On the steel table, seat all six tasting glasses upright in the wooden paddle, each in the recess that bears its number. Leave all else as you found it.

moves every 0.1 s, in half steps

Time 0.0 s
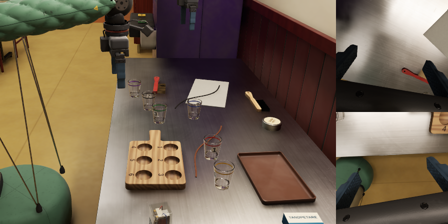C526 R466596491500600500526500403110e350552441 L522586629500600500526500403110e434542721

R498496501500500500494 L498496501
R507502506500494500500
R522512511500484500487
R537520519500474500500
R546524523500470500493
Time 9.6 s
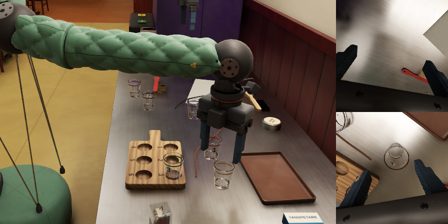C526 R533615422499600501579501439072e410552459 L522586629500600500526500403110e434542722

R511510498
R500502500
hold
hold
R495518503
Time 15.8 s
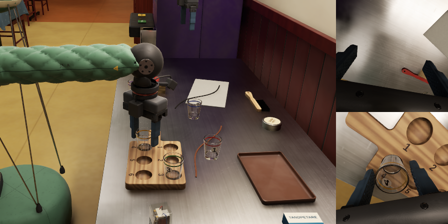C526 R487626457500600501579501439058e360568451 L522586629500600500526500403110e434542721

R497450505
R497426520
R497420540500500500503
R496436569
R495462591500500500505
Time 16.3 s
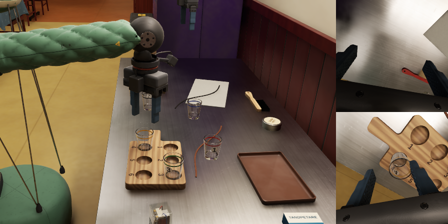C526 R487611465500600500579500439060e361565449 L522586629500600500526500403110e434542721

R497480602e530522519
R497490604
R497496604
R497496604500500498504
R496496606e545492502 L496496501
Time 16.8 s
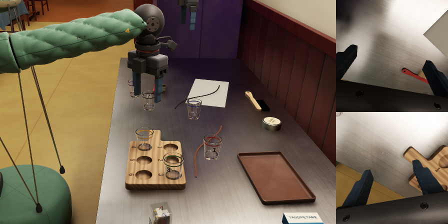C526 R487609491500600500579500439067e367570453 L522586629500600500526500403110e434542721

R494498605e551488503
R495502601e551510520
R496508606500498500504e548536540
R497514602e546546548
R497520594e540546548
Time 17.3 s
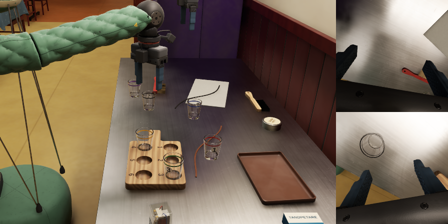C526 R487611518500600499579499439071e377573458 L522586629500600500526500403110e434542721

R496528569
R498528536
R497516514
R495504505
hold
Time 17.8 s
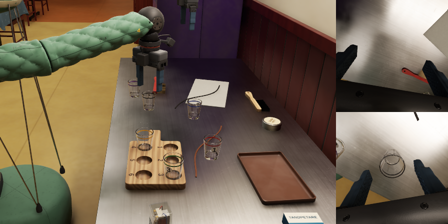C526 R487616528500600499579500439071e380578463 L522586629500600500526500403110e435542721

hold
hold
hold
R500496500
R500498498
hold
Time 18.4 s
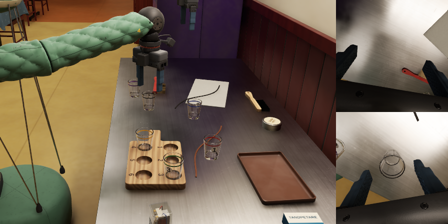C526 R488617528500600500579500439071e380578463 L522586629500600500526500403110e434542721

hold
hold
R494516499
R492536498
R492546498
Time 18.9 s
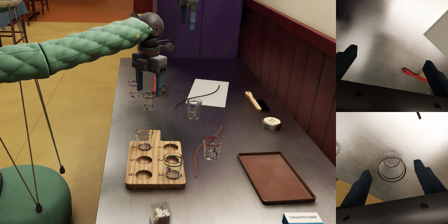C526 R487622527500600500579500439071e378579463 L522586629500600500526500403110e434542721

R496540501502500500460
R496526501502500500460
R498512501500500498460
R498500501499500498460
R496496501500500500460
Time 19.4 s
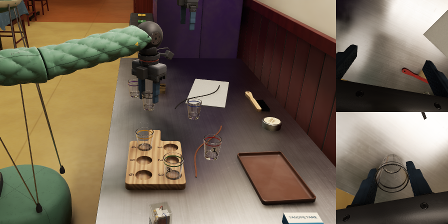C526 R487627528501600500579500439047e377580464 L522586629500600500526500403110e434542721

R498496501500500500490
R498496500500500500490
R498496500500500500490
hold
hold
hold
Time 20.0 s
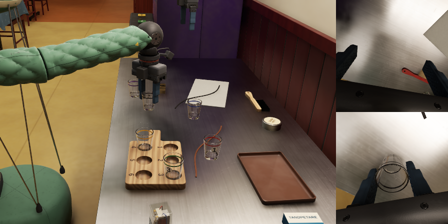C526 R487627527500600501579500439047e377580464 L522586629500600500526500403110e434542721

R498472501
R496446499
R497420487e519482490
R497412469e522450466
R499420442e517418442
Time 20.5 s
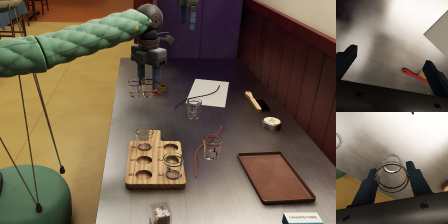C526 R487611523501600500579500439047e378574459 L522586629500600500526500403110e435542721

R500438418e503420443
R500462403500502500500
R499482399
R500490395
R500496395
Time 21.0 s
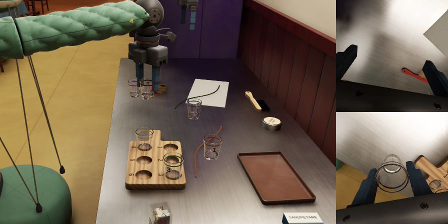C526 R487605497500600501579500439047e371558447 L522586629500600500526500403110e434542721

R500496395e479480485
R499498391e482484490
R498498393e486484491
R500496393498500500500e492484490
R500496395
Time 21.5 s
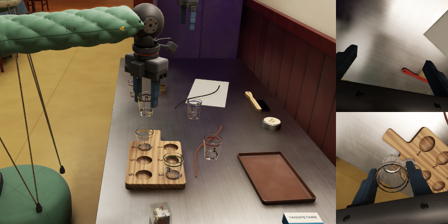C526 R488605469500600501579500439047e363553443 L522586629500600500526500403110e434542721

R498498393
R500496395
R499496399
R498496419
R499496442
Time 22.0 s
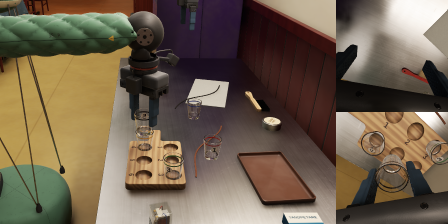C526 R488606444500600501579500439047e360550441 L522586629500600500526500403110e434542722

R499496471
hold
hold
hold
hold
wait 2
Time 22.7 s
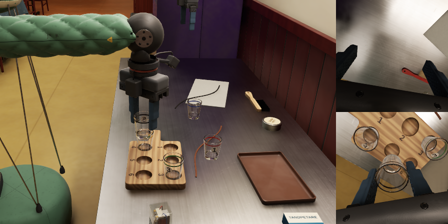C526 R488606441500600500579500439047e360549440 L522586629500600500526500403110e434542722

R497494503
hold
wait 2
R498518501
R498544501500500502500
R496564501
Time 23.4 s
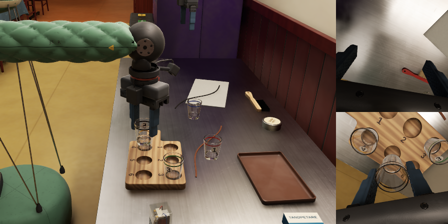C526 R488612441499600500579501439047e361550441 L522586629500600500526500403110e434542722

R498564500
R496554501
R498534501
R495524503
R495518503
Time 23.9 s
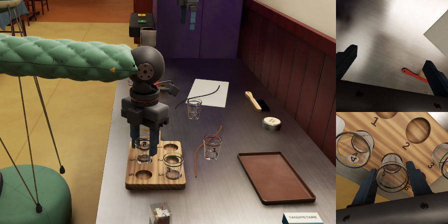C526 R488624441499600500579501439047e361554443 L522586629500600500526500403110e434542722

R496510501
R498504501500500500511
R498500501
hold
hold
hold
